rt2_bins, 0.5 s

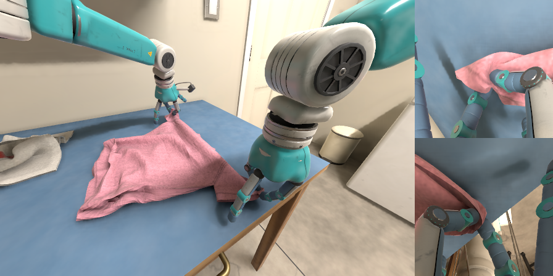R 336 -94 27, 0 0 -100, -83 -56 0, 0, tips 0 -15 121, 81 0 120, 0 -2 122, -76 0 122. L 697 181 50, 39 9 -92, -49 -82 -29, 0, tips 0 17 121, 85 0 117, 0 4 122, -76 0 122. Base. Head 3 32. Camera 167 5 254, 85 4 -52, 5 -100 0

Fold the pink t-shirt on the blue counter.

0 128 128 128 128 128 128 255 128 128 128 128 128 128 128 128 128 128 128 128 128 129 128 128 128 128 254 128 128 128 128 128 128 128 128 128 128 128 128 128 128 128 128 128
